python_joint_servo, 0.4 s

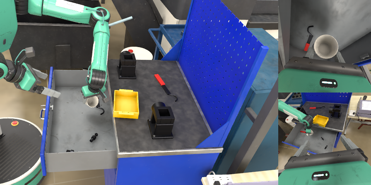R joints 55 35 -29 114 -101 83 -7, 598 -116 1148, 36 70 -62, 90 -44 2, 110. L joints 80 37 -105 92 -90 88 27, 531 226 808, -31 18 -93, -49 -87 0, 58. Torso joints 641. Camera 1199 -717 1809, -31 72 -62, 87 48 13
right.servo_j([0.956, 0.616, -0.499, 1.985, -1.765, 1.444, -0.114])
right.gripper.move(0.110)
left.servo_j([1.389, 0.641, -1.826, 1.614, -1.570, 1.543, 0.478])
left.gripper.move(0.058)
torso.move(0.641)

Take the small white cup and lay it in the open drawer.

left.servo_j([1.365, 0.515, -1.887, 1.531, -1.602, 1.627, 0.294])
left.gripper.move(0.049)
